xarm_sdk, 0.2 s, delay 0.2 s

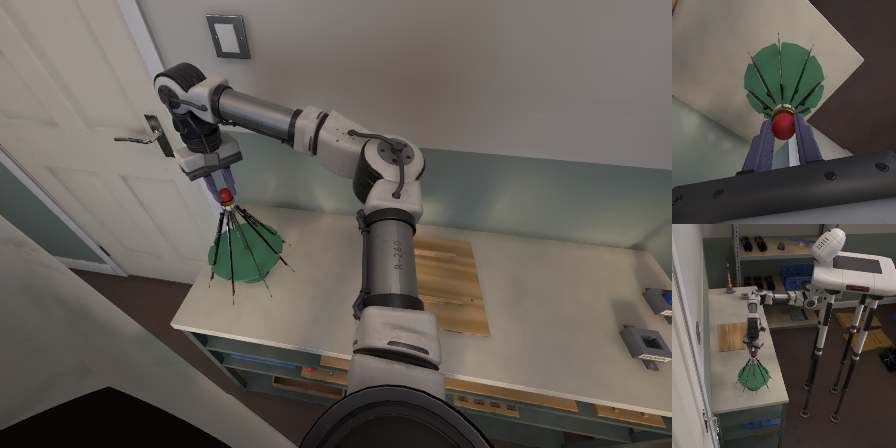R 523 494 303, 0 -1 -100, -95 31 0, 24. Base. Head 30 47. Camera 239 40 709, 59 34 -73, 50 -87 0
arm.set_servo_cartesian([523.4, 493.9, 302.8, -179.9, -0.4, -108.0])
arm.set_gripper_position(187)
base.move(0.0, 0.0, 0.0)
head.move(30.1, 47.0)

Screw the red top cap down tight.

arm.set_servo_cartesian([522.5, 493.3, 303.8, -179.9, -0.3, -160.2])
arm.set_gripper_position(0)
base.move(0.0, -0.3, 0.0)
